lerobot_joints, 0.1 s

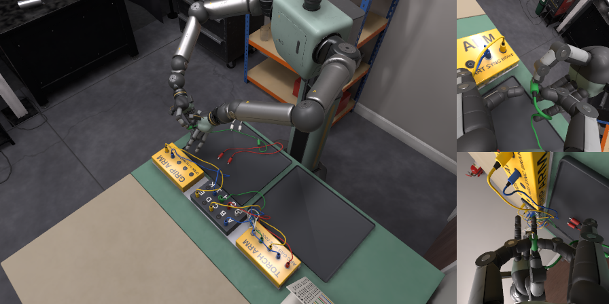R joints 72 42 -97 88 -9 26 -74, 621 5 136, 19 92 -33, -70 -11 -71, 7, tips 0 -11 130, 23 87 142, 0 14 130, -23 79 145. L joints 100 37 -120 108 -20 -14 -138, 614 13 141, 47 -55 -69, -46 -82 34, 26, tips 0 22 129, 23 -99 132, 0 -21 131, -23 -102 129. Torso joints 806. Base. Camera 914 938 1271, -27 -52 -81, -88 47 -1
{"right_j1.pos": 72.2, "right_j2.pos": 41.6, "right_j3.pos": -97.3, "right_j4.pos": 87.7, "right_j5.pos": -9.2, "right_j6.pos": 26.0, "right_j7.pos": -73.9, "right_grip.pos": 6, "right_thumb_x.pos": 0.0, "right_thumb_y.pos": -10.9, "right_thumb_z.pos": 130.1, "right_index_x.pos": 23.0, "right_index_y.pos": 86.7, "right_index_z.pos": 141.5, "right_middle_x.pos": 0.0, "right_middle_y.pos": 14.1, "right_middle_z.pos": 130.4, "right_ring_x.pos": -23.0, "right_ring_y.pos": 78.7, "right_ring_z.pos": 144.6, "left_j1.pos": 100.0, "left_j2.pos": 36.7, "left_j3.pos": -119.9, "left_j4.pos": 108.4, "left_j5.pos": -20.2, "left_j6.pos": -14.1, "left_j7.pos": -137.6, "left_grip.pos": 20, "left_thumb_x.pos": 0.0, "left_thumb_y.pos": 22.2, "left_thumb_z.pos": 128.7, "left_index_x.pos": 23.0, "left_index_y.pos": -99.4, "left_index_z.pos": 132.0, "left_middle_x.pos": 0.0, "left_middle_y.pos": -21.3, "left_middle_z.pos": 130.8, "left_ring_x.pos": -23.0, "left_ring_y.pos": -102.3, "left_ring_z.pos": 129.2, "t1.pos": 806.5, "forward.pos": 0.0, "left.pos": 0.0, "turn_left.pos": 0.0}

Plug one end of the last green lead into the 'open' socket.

{"right_j1.pos": 72.2, "right_j2.pos": 41.6, "right_j3.pos": -97.3, "right_j4.pos": 87.8, "right_j5.pos": -9.2, "right_j6.pos": 26.0, "right_j7.pos": -73.9, "right_grip.pos": 0, "right_thumb_x.pos": 0.0, "right_thumb_y.pos": 7.9, "right_thumb_z.pos": 115.4, "right_index_x.pos": 23.0, "right_index_y.pos": 89.1, "right_index_z.pos": 139.8, "right_middle_x.pos": 0.0, "right_middle_y.pos": -13.9, "right_middle_z.pos": 109.9, "right_ring_x.pos": -23.0, "right_ring_y.pos": 78.4, "right_ring_z.pos": 144.7, "left_j1.pos": 99.3, "left_j2.pos": 35.8, "left_j3.pos": -119.9, "left_j4.pos": 108.0, "left_j5.pos": -20.1, "left_j6.pos": -15.5, "left_j7.pos": -137.2, "left_grip.pos": 16, "left_thumb_x.pos": 0.0, "left_thumb_y.pos": 20.7, "left_thumb_z.pos": 128.7, "left_index_x.pos": 23.0, "left_index_y.pos": -103.1, "left_index_z.pos": 128.6, "left_middle_x.pos": 0.0, "left_middle_y.pos": -16.3, "left_middle_z.pos": 130.8, "left_ring_x.pos": -23.0, "left_ring_y.pos": -102.3, "left_ring_z.pos": 129.1, "t1.pos": 806.5, "forward.pos": 0.0, "left.pos": -0.1, "turn_left.pos": 0.0}
